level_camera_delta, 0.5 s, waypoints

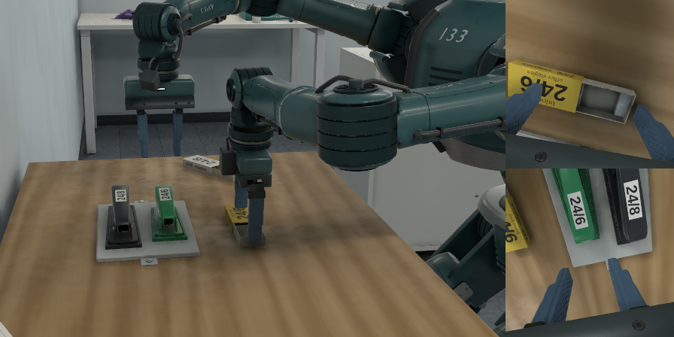R -149 330 1176, 0 100 1, -98 1 -19, 42. L -2 412 1082, -2 100 9, 19 9 -98, 106. Base. Camera 445, 0 29 96, 100 -1 0

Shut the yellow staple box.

R500500500 L498510512500500500469 B500500500
